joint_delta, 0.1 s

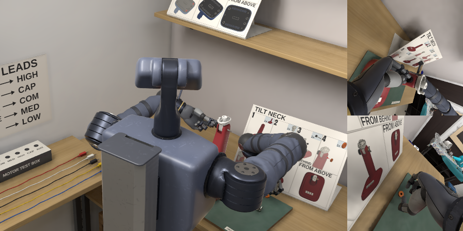R joints 85 6 -120 61 -98 93 -28, 584 -140 31, 0 0 -100, -6 -100 0, 14, tips 17 26 106, 17 68 108, 6 44 74, -10 40 66, -21 39 59. L joints 43 39 -32 84 103 -66 73, 596 125 246, -19 -98 0, -69 13 71, 0, tips 15 -56 120, 23 -50 124, 5 -41 119, -10 -43 56, -22 -42 51. Torso joints 654. Base. Camera -828 -550 1110, 75 46 -47, 54 -84 5

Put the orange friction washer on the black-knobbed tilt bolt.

R483493495481493487498499t500500500i500500500m500500501r500500500l500499500 L500500500499500500500500t502491496i498507497m500500501r500500500l501500501 B500500500
